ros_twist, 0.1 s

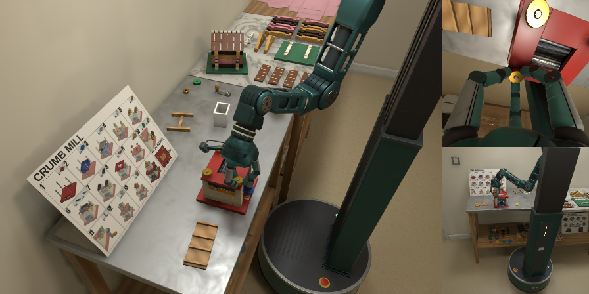R 282 386 993, 0 0 -100, -20 -98 0, 19, tips 0 -17 152, 16 9 151, -16 9 152. Base. Camera 89 965 1700, 28 -67 -69, -92 -39 0

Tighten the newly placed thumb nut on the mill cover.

twist: {linear: {x: 0.004, y: 0.002, z: 0.000}, angular: {x: 0.01, y: 0.01, z: -0.12}}
gripper: {position: 0.005}
thumb: {thumb_x: 0.000, thumb_y: 0.000, thumb_z: 0.000}
index: {index_x: 0.000, index_y: 0.000, index_z: 0.000}
middle: {middle_x: 0.000, middle_y: 0.000, middle_z: 0.000}
cmd_vel: {linear: {x: 0.000, y: 0.000}, angular: {z: 0.00}}
